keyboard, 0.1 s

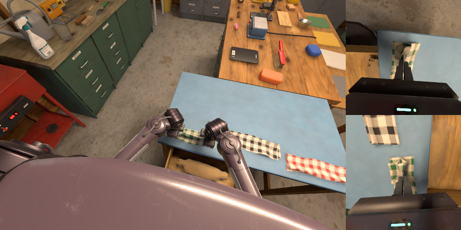R 175 689 273, 5 98 20, -27 21 -94, 3. L 14 689 319, 5 98 20, 27 -21 94, 2. Base. Camera 1618, 0 86 52, 100 0 0

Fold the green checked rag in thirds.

R> a1 f4 s2 z3 L> a1 f4 s2 z3
